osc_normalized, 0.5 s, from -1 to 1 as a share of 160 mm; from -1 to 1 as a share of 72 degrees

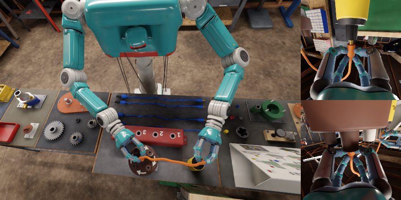R 657 52 1041, 71 69 -15, -39 55 74, 16, tips 0 -16 122, 17 0 123, 0 14 121, -10 0 122. L 659 286 1037, 91 -38 -16, 16 69 -71, 16, tips 0 17 122, 16 0 122, 0 -12 123, -12 0 123. Base. Camera 708 143 1628, -45 -9 -89, -5 100 -8

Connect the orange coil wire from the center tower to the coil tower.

[0.003, -0.007, 0.012, -0.004, 0.008, -0.032, 0.98, 0.000, 0.000, 0.000, 0.000, 0.000, 0.000, 0.000, 0.000, 0.000, 0.000, 0.000, 0.000, 0.003, -0.007, -0.007, -0.001, 0.001, -0.011, 0.99, 0.000, 0.000, 0.000, 0.000, 0.000, 0.000, 0.000, 0.000, 0.000, 0.000, 0.000, 0.000, 0.000, 0.000, 0.000]
